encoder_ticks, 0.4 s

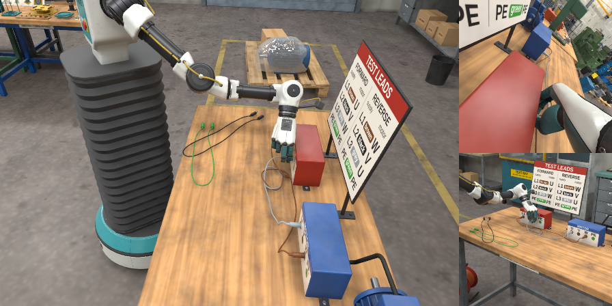R joints 32 39 44 -3 -94 105, 350 -678 55, 0 0 -100, -67 -74 0, 6, tips 10 37 124, 24 58 126, 6 58 126, -10 42 56, -22 41 51. Torso joints 442. Base. Camera -311 -1366 780, 42 67 -61, 86 -51 2
2411,2494,2552,2012,977,3247,6,10,37,124,24,58,126,6,58,126,-10,42,56,-22,41,51,442,0,0,2048

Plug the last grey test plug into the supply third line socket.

2348,2509,2642,2044,963,3233,0,17,56,117,22,48,123,5,48,121,-11,43,56,-21,41,51,442,0,0,2048
